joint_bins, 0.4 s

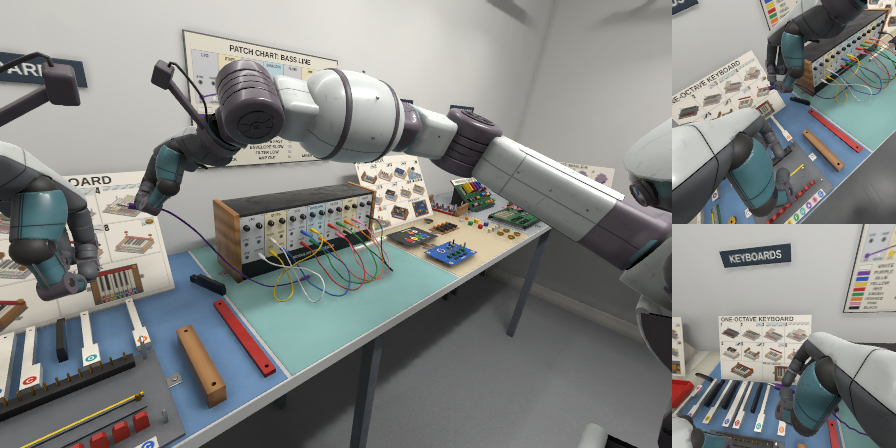R joints 145 1 -88 82 70 -66 109, 770 377 272, 4 57 -82, 99 -12 -3, 0, tips 24 46 133, 27 68 136, 9 56 79. L joints 146 81 -83 104 103 -89 17, 628 465 236, -24 -12 -96, -95 23 21, 8, tips 24 -38 133, 26 -78 135, 9 -54 93. Torso joints 282. Base. Camera 226 441 450, 70 -62 -36, -64 -76 7

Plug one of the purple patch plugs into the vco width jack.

146 128 146 126 135 120 140 1 128 128 128 128 128 128 128 128 128 128 128 128 128 128 128 128 16 128 128 128 128 128 128 128 128 128 127 128 128 128
